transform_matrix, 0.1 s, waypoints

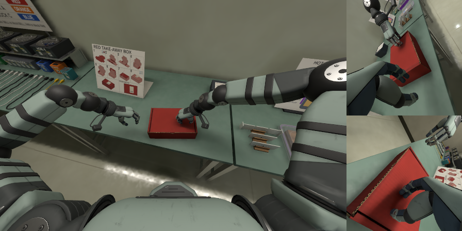R 463 -64 911, 12 -16 -98, 18 97 -14, 35, tips 12 15 104, 19 62 105, 5 64 105, -8 34 56. L 431 208 951, 1 0 -100, -34 94 -1, 35, tips 13 -16 104, 20 -63 105, 5 -63 105, -9 -33 55. Base. Head 0 54. Camera 128 2 1432, 59 0 -81, 0 -100 0
right matrix: -0.977 0.179 0.116 0.463 0.160 0.974 -0.161 -0.064 -0.142 -0.138 -0.980 0.911; gripper: 0.035; thumb: 0.012 0.015 0.104; index: 0.019 0.062 0.105; middle: 0.005 0.064 0.105; ring: -0.008 0.034 0.056
left matrix: -0.941 -0.339 0.007 0.431 -0.339 0.941 -0.005 0.208 -0.005 -0.007 -1.000 0.951; gripper: 0.035; thumb: 0.013 -0.016 0.104; index: 0.020 -0.063 0.105; middle: 0.005 -0.063 0.105; ring: -0.009 -0.033 0.055
base: 0.000 0.000 0.000
head: 0.002 0.942

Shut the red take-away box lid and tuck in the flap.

right matrix: -0.979 0.169 0.112 0.462 0.150 0.976 -0.158 -0.065 -0.136 -0.138 -0.981 0.909; gripper: 0.037; thumb: 0.013 0.015 0.104; index: 0.020 0.064 0.106
left matrix: -0.941 -0.338 0.009 0.431 -0.338 0.941 -0.001 0.207 -0.009 -0.004 -1.000 0.952; gripper: 0.036; middle: 0.005 -0.064 0.105; ring: -0.008 -0.034 0.056
base: 0.000 -0.001 0.000
head: -0.003 0.941
